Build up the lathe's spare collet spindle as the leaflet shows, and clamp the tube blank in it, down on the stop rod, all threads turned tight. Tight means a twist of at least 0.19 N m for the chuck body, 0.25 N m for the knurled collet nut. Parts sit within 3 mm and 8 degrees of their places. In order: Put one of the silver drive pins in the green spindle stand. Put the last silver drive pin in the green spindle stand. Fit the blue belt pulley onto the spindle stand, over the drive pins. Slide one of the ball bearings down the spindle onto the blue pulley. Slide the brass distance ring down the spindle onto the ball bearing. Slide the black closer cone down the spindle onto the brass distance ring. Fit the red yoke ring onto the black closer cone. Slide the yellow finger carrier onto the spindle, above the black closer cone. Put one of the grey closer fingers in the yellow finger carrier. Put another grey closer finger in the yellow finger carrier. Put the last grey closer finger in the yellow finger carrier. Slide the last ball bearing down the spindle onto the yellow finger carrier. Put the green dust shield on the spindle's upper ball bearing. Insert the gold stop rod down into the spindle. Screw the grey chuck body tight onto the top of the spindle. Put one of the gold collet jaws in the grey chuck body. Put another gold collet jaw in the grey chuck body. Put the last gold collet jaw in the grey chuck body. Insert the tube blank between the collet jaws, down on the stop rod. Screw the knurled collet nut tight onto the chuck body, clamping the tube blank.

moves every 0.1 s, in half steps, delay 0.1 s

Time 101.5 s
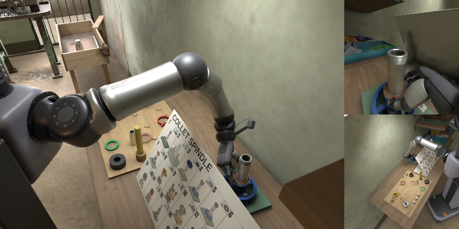C539 R549662371552574457436501423031t513509604i512568605m506537553r491536547e506572380

hold
hold
hold
Rt501523496i503478495
R498496501t500508500i501492500
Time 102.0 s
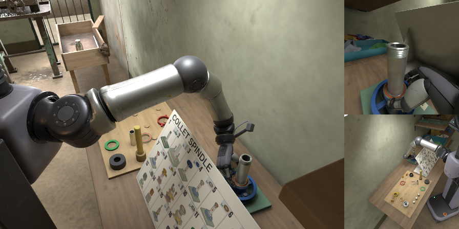C539 R549664371552574458436501423031t513509604i512568605m506537553r491536547e507575380

R498494501t500499500i500501500
R496492502t500498500i499502500
R490486507t501497500i500503500
R482478513t501496500i500504500
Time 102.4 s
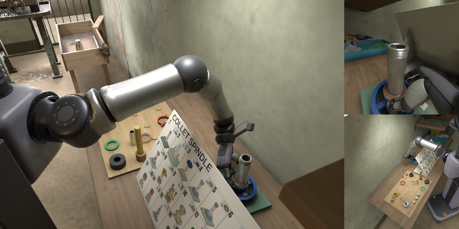C539 R549664371552574458436501423035t512506604i512570605m506537553r491536547e507574380

R469464525499498498500t501490500i501511500m500499504r500499503e486468513
R460448538499492498500t500491500m500500505r500499504e477450517
R450438564500474500500m500500506r500499504
R443434589501454502500t500498500m500500505r500499504
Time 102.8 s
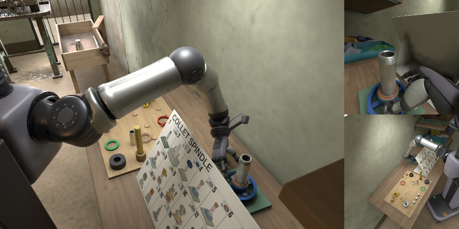C539 R545658376554574459438502422048t513497604i512580606m506537557r491535550e505569382

R441440609499438503500m500500504r500499504
R439448619498430501500t500501500m500500503
R436456623498428501500r500499502
R435464623500428500500
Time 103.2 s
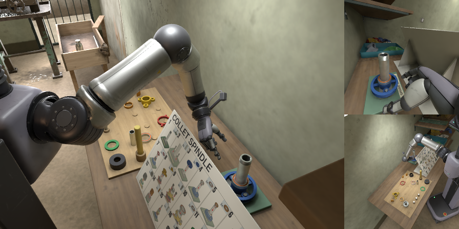C539 R536649393563574479467501405049t513497604i513581605m506537561r491534554e497558388

R432468622501428502500
R429474621501428502500r500500501
R425478621501428502500
R421484618500428500500
